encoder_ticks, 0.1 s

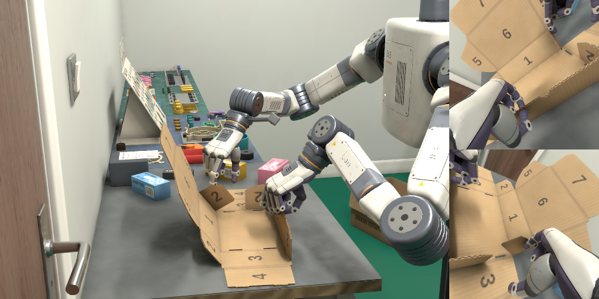R joints 43 43 -53 112 53 -63 8, 525 -112 71, 6 1 -100, 69 72 5, 48, tips 15 3 124, 15 89 125, 6 44 74, -10 40 66, -21 39 60. L joints 35 36 -64 133 13 -98 70, 413 89 52, 2 -1 -100, -100 2 -2, 0, tips 18 -39 103, 20 -55 104, 7 -46 63, -10 -43 55, -22 -42 50. Torso joints 682. Base. Camera 644 1303 582, -8 -95 -28, -100 9 -2
2541,2537,1447,3318,2646,1327,2141,48,15,3,124,15,89,125,6,44,74,-10,40,66,-21,39,60,2447,2452,1316,3565,2191,929,2846,0,18,-39,103,20,-55,104,7,-46,63,-10,-43,55,-22,-42,50,682,0,0,2048

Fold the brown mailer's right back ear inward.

2588,2457,1385,3241,2607,1324,2031,49,15,3,124,16,89,126,6,44,74,-10,40,67,-21,39,60,2442,2453,1311,3554,2190,939,2845,0,20,-55,95,21,-43,99,7,-46,63,-10,-43,55,-22,-42,50,681,0,0,2048
